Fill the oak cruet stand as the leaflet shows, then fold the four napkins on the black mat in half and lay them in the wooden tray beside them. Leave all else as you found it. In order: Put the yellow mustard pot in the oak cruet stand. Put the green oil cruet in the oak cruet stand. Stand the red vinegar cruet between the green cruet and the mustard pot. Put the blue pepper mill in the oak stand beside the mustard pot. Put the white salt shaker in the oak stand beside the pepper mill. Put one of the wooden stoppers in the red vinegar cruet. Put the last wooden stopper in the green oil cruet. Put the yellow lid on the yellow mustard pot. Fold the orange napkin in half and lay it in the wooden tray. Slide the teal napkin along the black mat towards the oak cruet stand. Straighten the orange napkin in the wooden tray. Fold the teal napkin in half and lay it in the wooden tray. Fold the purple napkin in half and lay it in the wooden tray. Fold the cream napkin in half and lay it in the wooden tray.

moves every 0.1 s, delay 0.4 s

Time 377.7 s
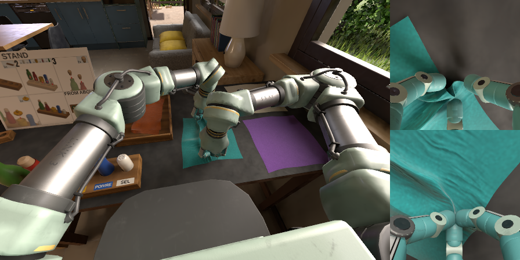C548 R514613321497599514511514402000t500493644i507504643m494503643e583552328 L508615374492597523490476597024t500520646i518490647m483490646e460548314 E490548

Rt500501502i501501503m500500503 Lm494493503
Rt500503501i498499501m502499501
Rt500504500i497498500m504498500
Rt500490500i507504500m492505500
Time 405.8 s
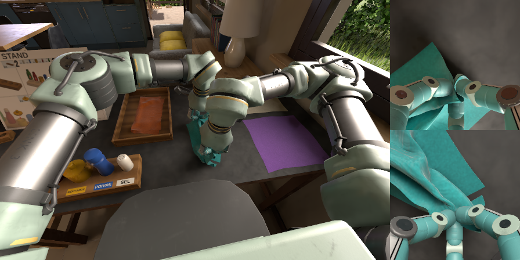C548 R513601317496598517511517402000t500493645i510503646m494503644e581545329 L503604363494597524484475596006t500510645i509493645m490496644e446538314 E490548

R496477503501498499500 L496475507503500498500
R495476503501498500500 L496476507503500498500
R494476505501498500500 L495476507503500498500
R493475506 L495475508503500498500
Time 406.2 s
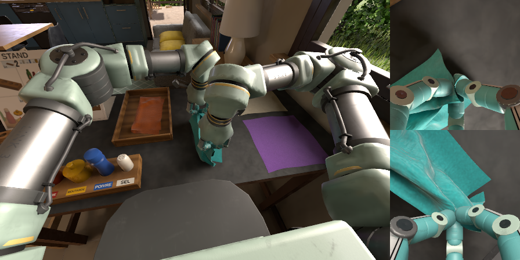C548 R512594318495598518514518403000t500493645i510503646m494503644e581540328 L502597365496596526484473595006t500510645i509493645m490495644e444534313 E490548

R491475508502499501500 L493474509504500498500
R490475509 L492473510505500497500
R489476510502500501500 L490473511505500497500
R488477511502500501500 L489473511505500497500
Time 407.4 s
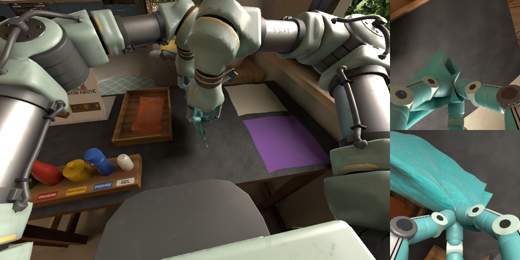C548 R503575330492597523515524404000t500493645i510503646m494503644e575527327 L494575378504592540480462590006t500510645i509494645m490496644e437525310 E490548

R480497526503500502500 L478497528507499499500
R480497527503501502500 L478497528506499499500
R480497526503501502500 L479497529506499498500
R480497527503500502500 L479497529507499498500
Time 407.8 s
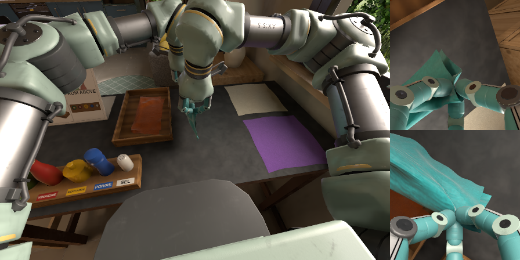C548 R496575339490596526515527405000t500493645i510503646m494503644e571527328 L488574387505589546479456587006t500510645i509494645m490496644e435527310 E490548

R480497527503500502500 L479497529507499498500
R480496526503500503500 L479497528507499499500
R482497524 L480497526506499499500
R484497520503500502500 L483497523505499499500
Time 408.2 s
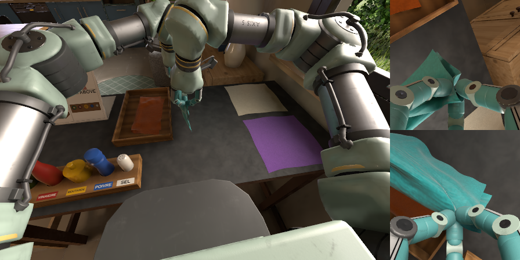C548 R490574348488595528514530406000t500493645i510503646m494503644e566527329 L482573397506585552477451584006t500510645i509494645m490496644e434530311 E490548

R488497515 L487497517504499499500m510504495
R492497510 L491498512
R496498505501500501500 L494498506
L497498502502500500500
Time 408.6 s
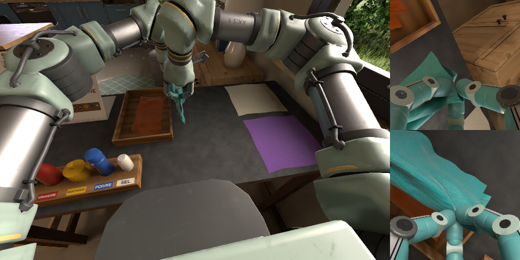C548 R484573356486594531513533406000t500493645i510503646m494503644e561528330 L475573407507582557475446580005t500510645i509494645m490496644e436533312 E490548

R499499500
hold
hold
hold
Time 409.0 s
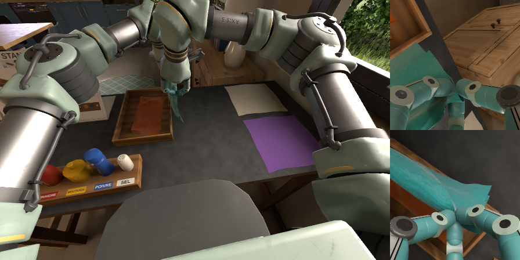C548 R482573359485594532513534407000t500493645i510503646m494503644e559528330 L473573410507580559475444579005t500510645i509494645m490496644e438534312 E490548

hold
L500499497
L501499496
hold
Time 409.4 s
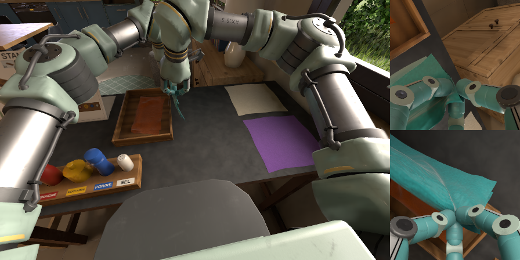C548 R482573359485593532513534407000t500493645i510503646m494503644e559528330 L473573411507580560475443579005t500510645i509494645m490496644e437534312 E490548

hold
hold
hold
hold
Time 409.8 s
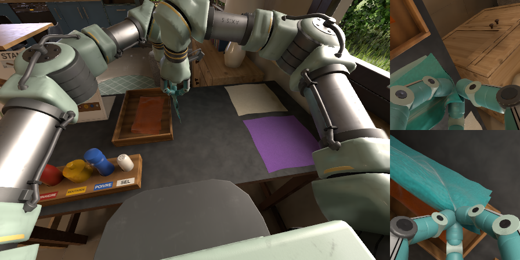C548 R482573359485593532512534407000t500493645i510503646m494503644e559528330 L473573410507580560475443579005t500510645i509494645m490496644e436534312 E490548

hold
hold
hold
hold
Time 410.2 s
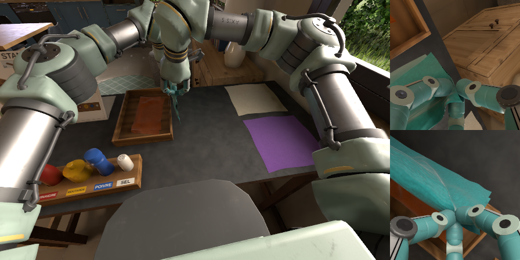C548 R482573359485593532513534407000t500493645i510503646m494503644e559528330 L473573410507580560475443579005t500510645i509494645m490496644e436534312 E490548

hold
hold
hold
hold
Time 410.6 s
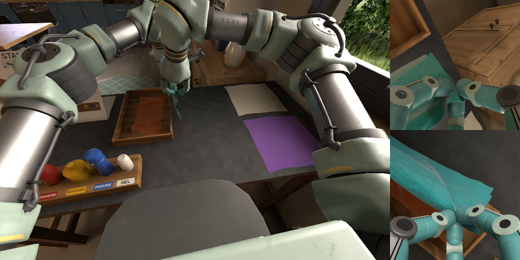C548 R482573359485593532513534407000t500493645i510503646m494503644e559528330 L473573410507580560475443579005t500510645i509494645m490496644e436534312 E490548

hold
hold
hold
hold
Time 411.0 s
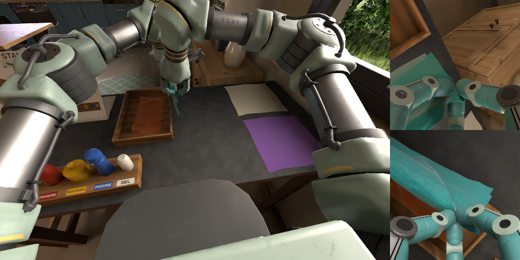C548 R482573359485593532512534407000t500493645i510503646m494503644e559528330 L473573410507580560475443579005t500510645i509494645m490496644e436534312 E490548

hold
hold
hold
hold
hold
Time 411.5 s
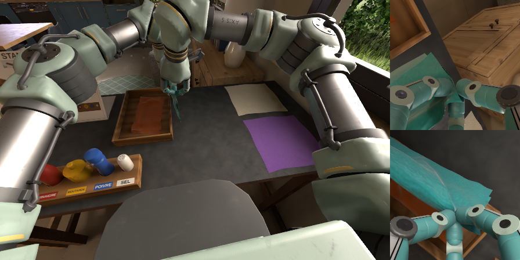C548 R482573359485593532512534407000t500493645i510503646m494503644e559528330 L473573410507580560475443579005t500510645i509494645m490496644e436534312 E490548

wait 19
R500500499 L499500498
R499503499 L499503498
R499508500 L499507499
R499512500 L499511499
R498516501501500500500 L499515499
R498519502 L499519499
R495520501502501501500 L499521500
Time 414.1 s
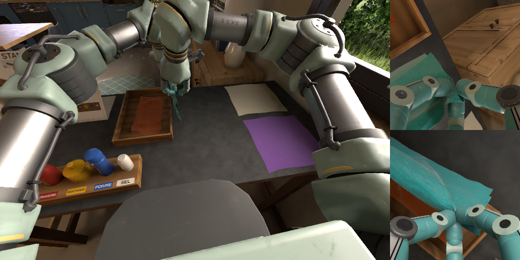C548 R482574360485593532512534407000t500493645i510503646m494503644e559529330 L473574410507580560475443579005t500510645i509494645m490496644e436535312 E490548

R493518501 L498521500
R489516499 L498520499
R485514498501500502500 L496520499
R482512497 L493517498499500501500
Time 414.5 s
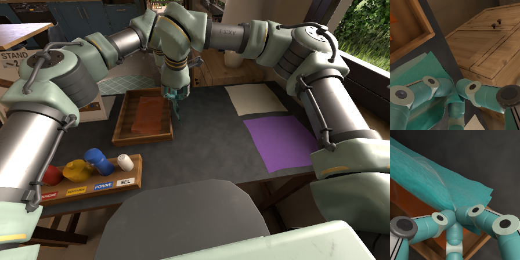C548 R481580361484593533512535407000t500493645i510503646m494503644e559533331 L473580411507580560475443579005t500510645i509494645m490496644e435538313 E490548

R481511496501500503500 L489515498
R480510496502500503500 L485513497499500502500
R480510496502500503500 L483511496500500503500
R480511496502500503500 L481510495500500503500
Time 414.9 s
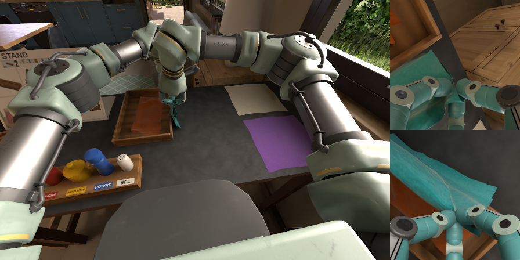C548 R477586360483592534511536407000t500493645i510503646m494503644e556537332 L472586411507580560475444579005t500510645i509494645m490496644e434542313 E490548

R480511495501500503500 L481509495500500503500
R480511495501500503500 L480509495499500503500
R480510495501500503500 L480509496499500504500
R480510495501500504500 L481510495499500504500
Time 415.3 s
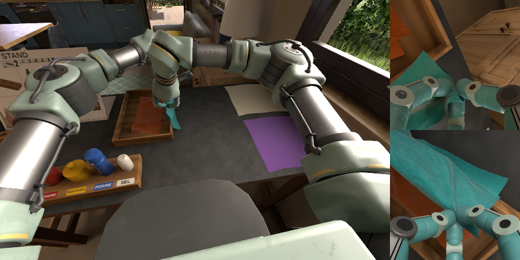C548 R470589360480591536510538408000t500493645i510503646m494503644e552540333 L467591411505581559477443579005t500510645i509494645m490496644e431544313 E490548

R480510496501501504500 L480510495499500504500
R480511495501501504500 L481509495499500504500
R480511495501500504500 L481509495499500504500
R480511495501500504500 L481509495499500504500
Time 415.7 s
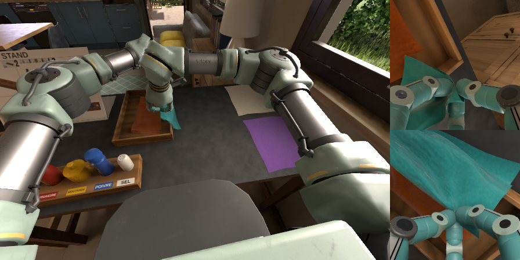C548 R464593359477590537509539409000t500493645i510503646m494503644e547544333 L460594410502581558479443580005t500510645i509494645m490496644e427545312 E490548

R480510495 L481510495498500504500
R480510496501500503500 L481510495498500504500
R480510496501501503500 L481510495498500504500
R480510495501501504500 L481509495499500504500
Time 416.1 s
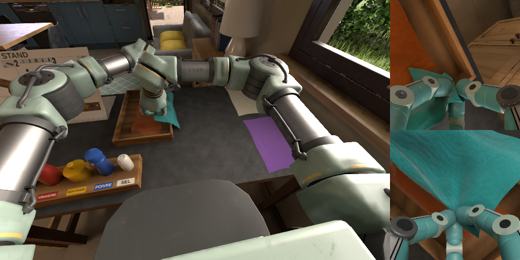C548 R457597357474589537506540409000t500493645i510503646m494503644e543548333 L454598408498582557481444580005t500510645i509494645m490496644e423546311 E490548

R480510495501500504500 L481509495499500504500
R480510495501500504500 L481509495499500504500
R481510495501500504500 L481509495499500504500
R480510495501500504500 L482509496499500504500
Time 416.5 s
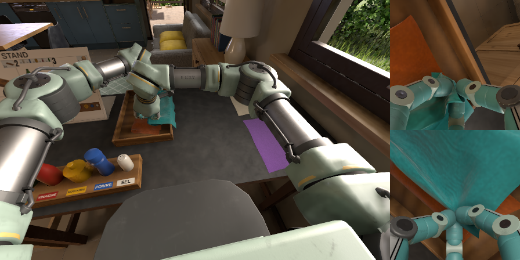C548 R450601356471588538504541409000t500493645i510503646m494503644e538552332 L447602407495583555484444582005t500510645i509494645m490496644e420547311 E490548

R481509495501501504500 L482509496498500504500
R482509496 L483509496498500504500
R484507496501500503500 L485508496499500504500
R488506497 L489505496
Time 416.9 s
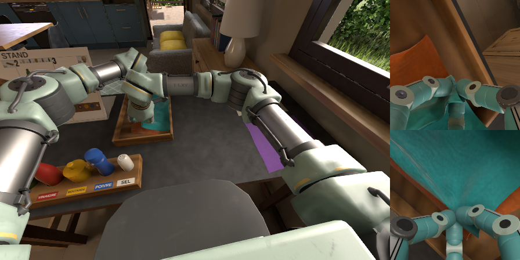C548 R443604355467586539503542409000t500493645i510503646m494503644e533556331 L441605406491583555486445582005t500510645i509494645m490496644e417549310 E490548

R492504497500500502500 L493503497500500502500
hold
L499499498
hold
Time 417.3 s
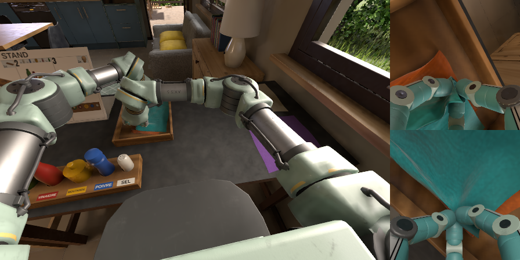C548 R438607354465585540501543410000t500493645i510503646m494503644e529559330 L436608406488584553488445583005t500510645i509494645m490496644e415550309 E490548

hold
hold
hold
hold
R502498499 L502498499
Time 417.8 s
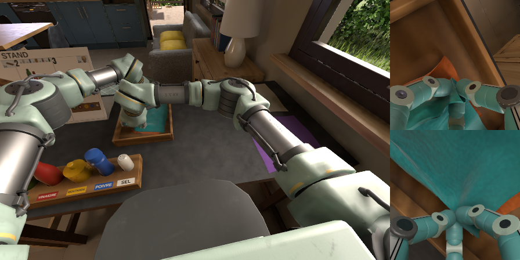C548 R437608354464584540500543410000t500493645i510503646m494503644e528560330 L435609405487584553489446583005t500510645i509494645m490496644e415550309 E490548

hold
R502498499
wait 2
Rt500504498i491497495m505498497 Lt500494497i492505495m508503496
Rt500496500i499502498m497502500 Lt500503500i500501499m500498499
Rt500487501i508507500m488508502 Lt500513501i510495501m491493501
Rt500484501i511509501m486509502 Lt500516502i513493502m488491502
Rt500487501m487508502 Lm488492503
Rm493504501
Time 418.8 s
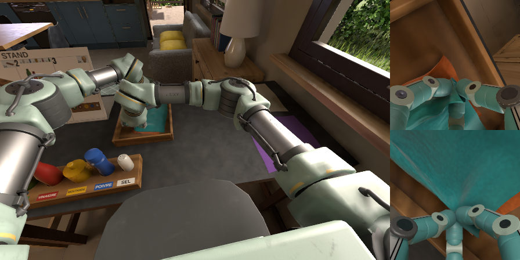C548 R437608354464584540500543410000t500493645i510503646m494503644e528560330 L435609405487584553489446583005t500510645i509494645m490496644e415550309 E490548

Lm497498501
hold
R500499499 L500498498
R499499499 L499498498
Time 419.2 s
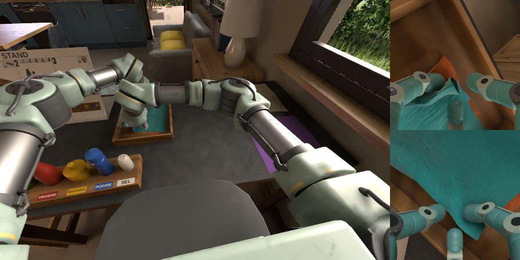C548 R437608354464584540500543410029t500477646i519511646m481511646e528560330 L435609405487584553489446583033t500525647i521488646m479488646e415550309 E490548

R498499499 L498498498
R498498498 L498498498
R498498498 L497498498
R498498498e495495499 L496498498
R498498499e495494499 L495498498500500501500
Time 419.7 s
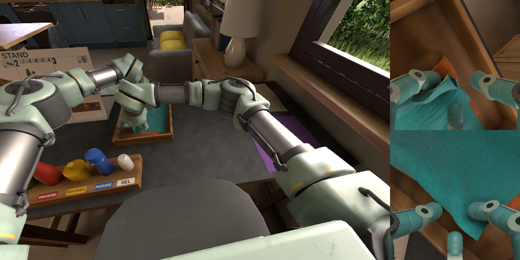C548 R436608354464584540500543410032t500476646i521512646m479512646e528560330 L434609405487584553489446583036t500526647i523487647m477487647e415550309 E490548

Re497494499 L494498497e501504500
R499499498 L493498497e499506500
R499499498 L492498497500500501500
L492497497500500501500
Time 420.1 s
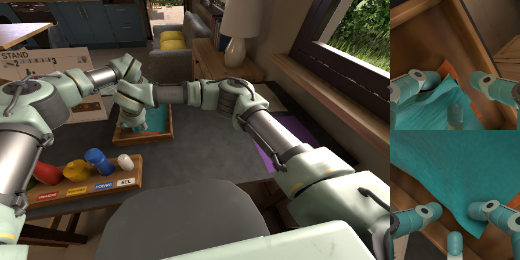C548 R435608354464584540500543410032t500476646i521512646m479512646e527559330 L433608405487584553489446583036t500526647i523487647m477487647e414550309 E490548

R499497499 L492497497
L493497497500500501500
R499498499 L493497497500500502500
L493498497
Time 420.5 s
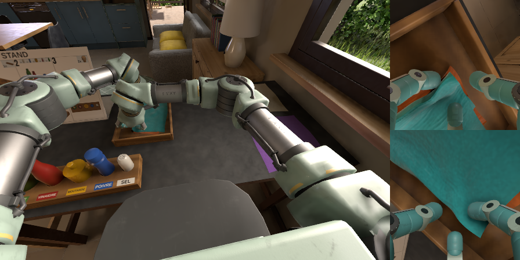C548 R435608354464584540500543410032t500476646i521512646m479512646e526558330 L430608405486584553489446583036t500526647i523487647m477487647e412550308 E490548

L493498497
L494498497
R500498499 L496498498
L498498498
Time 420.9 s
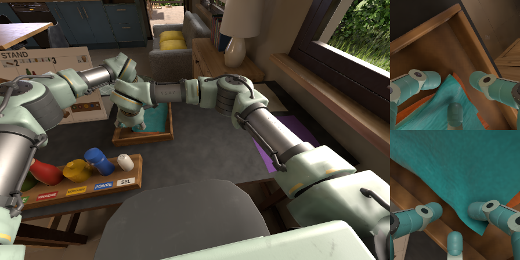C548 R434608354464584540500543410032t500476646i521512646m479512646e526557329 L428608404485583553490445583036t500526647i523487647m477487647e411550308 E490548

hold
hold
hold
hold
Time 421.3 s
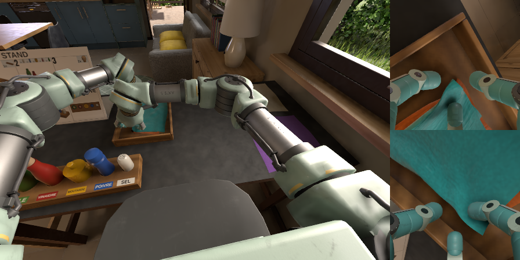C548 R434608353464584540500543410032t500476646i521512646m479512646e526557329 L426608404484583553490445583036t500526647i523487647m477487647e410549307 E490548

R501497499 L501496498
R501495499500500499500 L501494498
R501491499 L501490499
R501487499500500498500 L501487499
R501483499500499497500 L501483499500500499500
R501480499499499496500 L502479498
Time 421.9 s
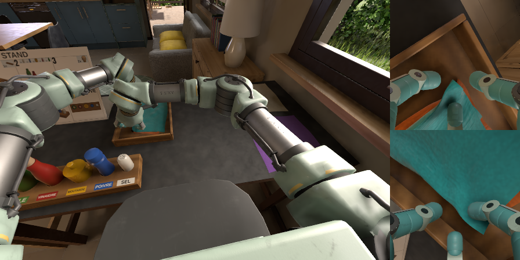C548 R434607354464584540500543410032t500476646i521512646m479512646e525557329 L426607404484583553490445583036t500526647i523487647m477487647e409549307 E490548

R501478499499499496500 L501477498500500498500
R501478499499500496500 L501476498
R501479499499500496500 L501479498
R501482499 L501481499500500499500
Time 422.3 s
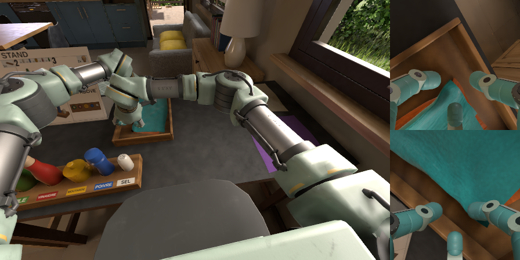C548 R434603354467586539502543410032t500476646i521512646m479512646e524553329 L426603404485584553490446583036t500526647i523487647m477487647e409547307 E490548

R501485499500500498500 L501485499
R501490498500500498500 L501489499
hold
R501496499
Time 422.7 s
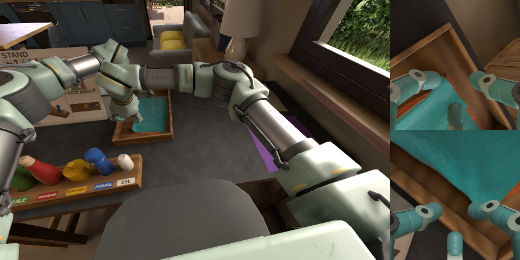C548 R434596354470587538504541409032t500476646i521512646m479512646e522547328 L426596404486584553489446583036t500526647i523487647m477487647e409543306 E490548

hold
hold
hold
R504498499t500491500i508504500m492505500 L502498498
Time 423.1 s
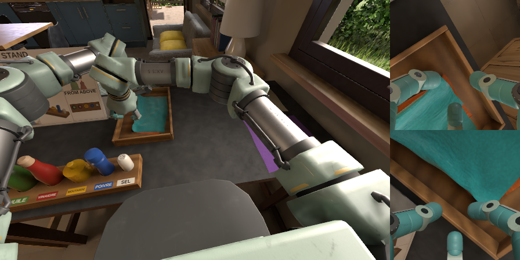C548 R434594353472588538505541409032t500476646i521512646m479512646e521545327 L426594404487584553489446583036t500526647i523487647m477487647e409542306 E490548

R508498498499500500500t500482500i515509500m485509500 L503499498500500499500
R516497498498499499500t500476500i521512500m479512500 L505499497
R524496497498499497500t500474500i524514500m476514500 L507499497500500498500
R533494496497499496500t500473500i525514500m475514500 L509499497500500498500
R540493495496499495500t500471500i525515500m475515500 L510500496500500497500
R545493494496499495500t500475500i523514499m477513499 L510500496500501497500
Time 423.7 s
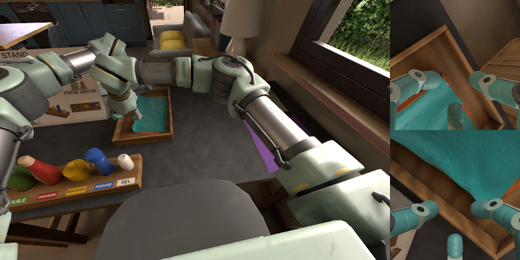C548 R435594353472588538505541409054t500464646i530517647m470517646e523544328 L426594404487584553489446583036t500526647i523487647m477487647e409542306 E490548

R547493493495499495500t500483499i516509499 L511500496500501497500
R548493494495499495500 L511500496500501497500
R548493494495499494500t500498500m497502500 L512501495500501497500
R548493495495499494500 L513503494500501496500
